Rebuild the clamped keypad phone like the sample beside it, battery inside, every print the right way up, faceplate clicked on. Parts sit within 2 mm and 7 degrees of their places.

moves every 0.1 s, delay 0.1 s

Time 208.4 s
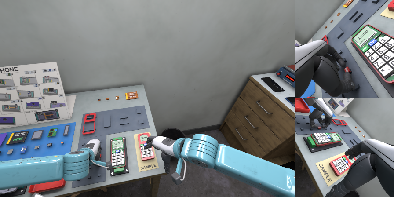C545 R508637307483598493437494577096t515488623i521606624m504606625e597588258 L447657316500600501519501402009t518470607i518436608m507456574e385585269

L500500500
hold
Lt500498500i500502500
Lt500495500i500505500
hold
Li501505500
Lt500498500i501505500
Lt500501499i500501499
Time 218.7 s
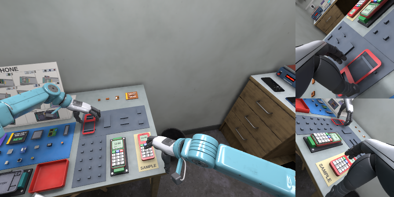C545 R507639305483598493437494577096t515488623i521606624m504606625e595590256 L422653359502600501402502481068t515492624i521409626m504408625e395574295

L501506500
L501506500
L500504500
hold
hold
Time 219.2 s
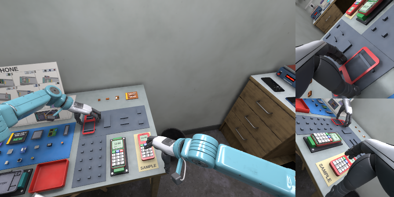C545 R507639305483598493437494577096t515488623i521606624m504606625e595590256 L422656359502600500402502481071t515496624i521410626m504410625e397576296

Lt500497500i500502500m500503500
Lt500495500i500504500m500505500
Lt500495500i500504500m500505500
Lt500495500i500504500m500505500
Lt500496500i500505500m500505500
Lt500496500i500505500m500505500
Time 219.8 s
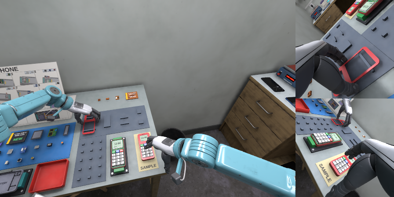C545 R507639305483598493437494577096t515488623i521606624m504606625e595590256 L422656359502600501402502481060t515491624i521415625m504416625e397576296

Lt500496500i500505500m500505500
Lt500501500i500505500m499500500
Lt500497500i500501500m500501500
Lt500491499i500504499m500502499
Lt501484499i500507499m500505499
Li500508499m500505499
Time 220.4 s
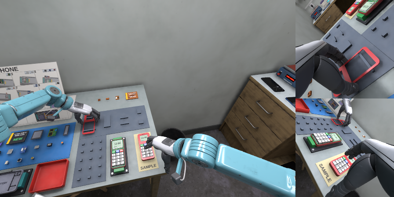C545 R507639305483598493437494577096t515488623i521606624m504606625e595590256 L422656359502600501402502481055t515489624i521419625m504419625e397576296

Lt501484498i500510499m500506499
L500497500
L502492499
L506484494
L512479488
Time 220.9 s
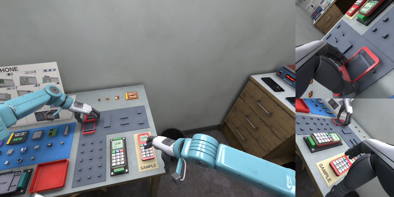C545 R507639305483598493437494577096t515488623i521606624m504606625e595590256 L422655359502600501402502481053t516487624i521420625m504419625e396575295

L520479480500499499500
L528482473e476481484
L532487468501500498500
L534491467
L534495467500501498500
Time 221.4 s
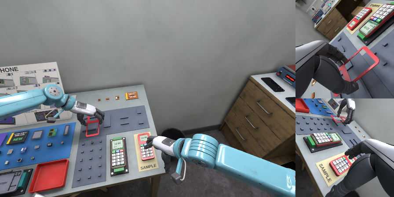C545 R508637307483598493437494577096t515488623i521606624m504606625e597588258 L435644350503600502402503480053t516487624i521420625m504419625e385565289

L534497468500500498500
L534499467500500498500
L534501467
L534503467501500498500
L533505469
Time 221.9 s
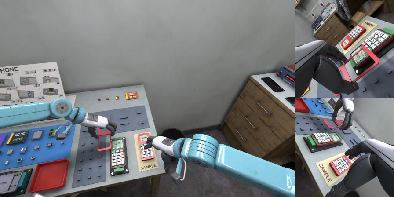C545 R508637307483598493437494577096t515488623i521606624m504606625e597588258 L453643333505600502402506480053t516487624i521420625m504419625e381563285

L528507473500500498500
L522508479
L514508487500500498500e504505503
L507506494
L502503498
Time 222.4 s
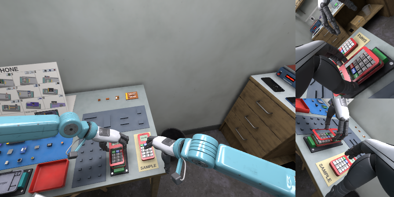C545 R508637307483598493437494577096t515488623i521606624m504606625e597588258 L466646320508600503402509480053t516487624i521420625m504419625e383566286

hold
hold
hold
L500503501500501500500
L499505501499502500500
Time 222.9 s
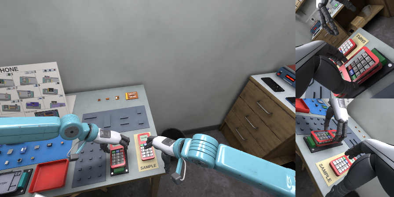C545 R507639305483598493437494577096t515488623i521606624m504606625e595590256 L465648318509600503402509480053t516487624i521420625m504419625e382568284

L499506501
L500504501
L501502500
L502501500
L501501500500500501500
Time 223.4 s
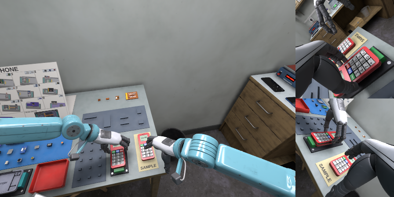C545 R507639305483598493437494577096t515488623i521606624m504606625e595590256 L465651318509600502402509482053t516487624i521420625m504419625e383569285

L501501500500500502500
L501501500499500504500
L501501500499500505500
L501501500499500504500
hold
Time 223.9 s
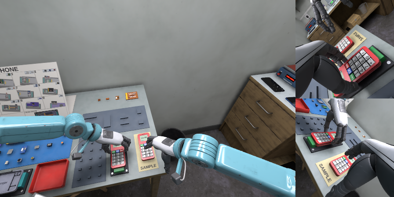C545 R507639305483598493437494577096t515488623i521606624m504606625e595590256 L466651318503600501402503482053t516488624i521420625m504419625e384570286

L500501500
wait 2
Lt500489499i499508499m500505499
Lt500496500i500503500m500502500
Lt500501500i500499500m500499500
Lt500501500i500498500m500498500
Lt500501500i500498500m500498500
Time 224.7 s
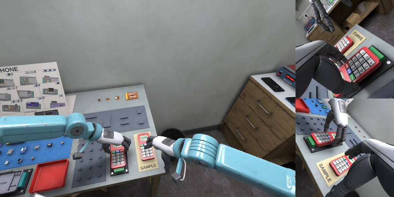C545 R507639305483598493437494577096t515488623i521606624m504606625e595590256 L466651318503600501402503482055t515489624i521419625m504419625e385570286

Lt500502500i500498500m500497500
Lt500505500i500496500m500496500
Lt500504500
Lt500502500
hold
L500499500
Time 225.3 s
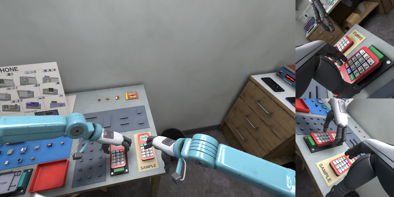C545 R507639305483598493437494577096t515488623i521606624m504606625e595590256 L466651318502600501402503482065t515494624i521414625m504414625e385570286

L500497500
L500494500
L500492500
L500491500
hold
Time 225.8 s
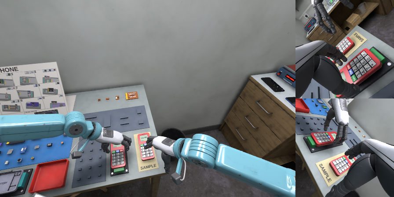C545 R507639305483598493437494577096t515488623i521606624m504606625e595590256 L466649318503600501402503482065t515493624i521414625m504414625e384569286

L500498501
hold
hold
hold
L500500500502499501500t500494500i500506500m500506500
L500500501503497501500t500488500i500512500m500511500
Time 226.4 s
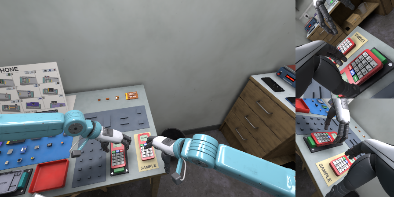C545 R507639305483598493437494577096t515488623i521606624m504606625e595590256 L466648318502600501402503482065t515493624i521414625m504414625e384569286

L499500502504496501500t500488500i500513500m500512500
L499500502505496501500t500489500i500505500m500506500
L500500501505497501500t500497500i500505500m500505500
L500500501505497501500t500498500i500503500
L500501501505496501500t500497500m500502500
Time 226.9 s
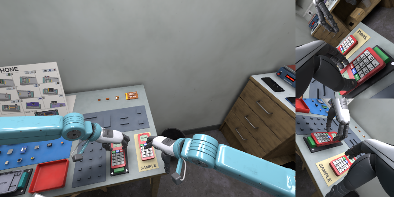C545 R507639305483598493437494577096t515488623i521606624m504606625e595590256 L466648319500600509403502476037t515480624i521427625m504427625e383570284

L499501501505496501500t501482496i500511498m501506499
L500500502505496501500t500496500i500502500m500501500
L500500502504497501500t499503500i500497500
L500502501i500494501
L500505500
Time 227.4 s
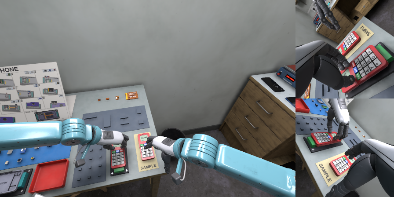C545 R507639305483598493437494577096t515488623i521606624m504606625e595590256 L465648321498599517405503470029t515474624i521430625m504430625e382572282

L499507500
L499510500
L498513500t501501501
L497515500
L497516500i501497501
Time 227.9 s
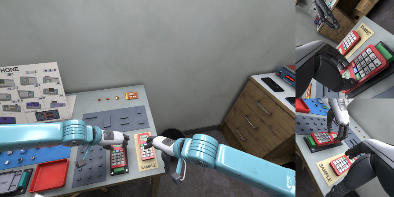C545 R508637307483598494437494577096t515488623i521606624m504606625e597588259 L467647323498598518405503470033t514478624i521430625m504429625e384571284

L497515500
L497511500t502500501i501497501
L497506500t503500501i501496501
L498502500
L499497500
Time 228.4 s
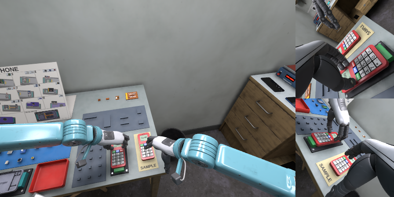C545 R508637307483598493437494577096t515488623i521606624m504606625e597588258 L467647323497598517405502470032t514477624i521430625m504429625e384571284

L499491499t502502501i500497501
L500487500t500501500i499500500
L500491500i499502499
Lt499499499i500502499
hold
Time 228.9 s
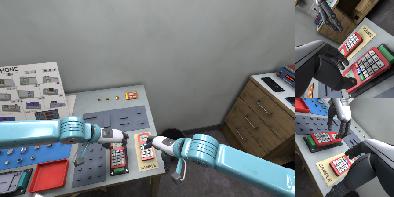C545 R507639305483598493437494577096t515488623i521606624m504606625e595590256 L465645321497599517405503470034t516478625i521428626m504429625e381570282

Lt499500500
hold
L500497499t499506500i500494500m500493500
L499490499498499500500t500511500i500489500m500488500
L496483496496498500500t500516500i500484500m500484500
L493479492495498499500t500518500i500483500m500483500
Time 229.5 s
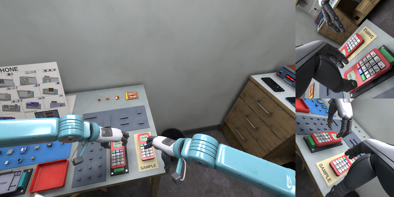C545 R507639305483598493437494577096t515488623i521606624m504606625e595590256 L465642320497599515405502469049t515485625i521421625m504420625e381569282

L489479487495498499500t500518500i500483500m500483500
L487480484495498499500t500518499i500484499m500483500
L485483483494498499500t500513498i500488499m500487500
L485485482494499499500
L487488484495499499500
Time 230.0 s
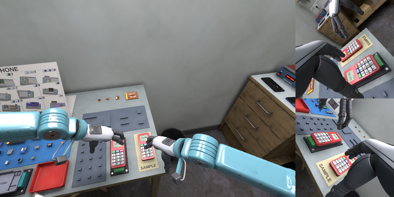C545 R508637307483598493437494577096t515488623i521606624m504606625e597588258 L460630314499600506406501465096t515511623i522395624m504395626e376557280

L490493488495498499500
L494497493
hold
hold
hold
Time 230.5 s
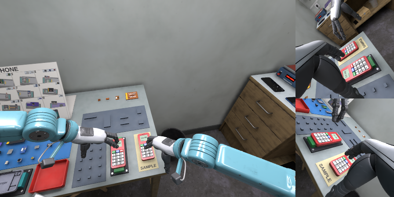C545 R507639305483598493437494577096t515488623i521606624m504606625e595590256 L455629308500600500407500464096t515513623i522394624m504394626e372552274

hold
hold
hold
hold
hold
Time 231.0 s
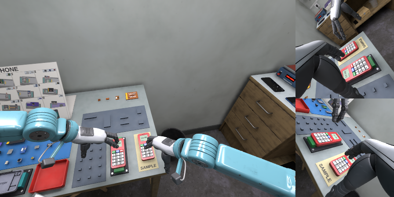C545 R507639305483598493437494577096t515488623i521606624m504606625e595590256 L455629308500600500407500464096t515513623i522394624m504394626e372552274

hold
hold
hold
hold
hold
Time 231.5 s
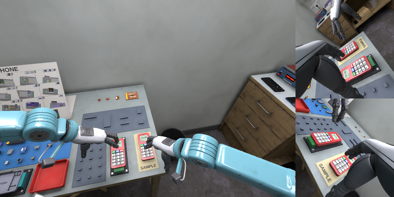C545 R507639305483598493437494577096t515488623i521606624m504606625e595590256 L455629308500600500407500464096t515513623i522394624m504394626e372552274

done
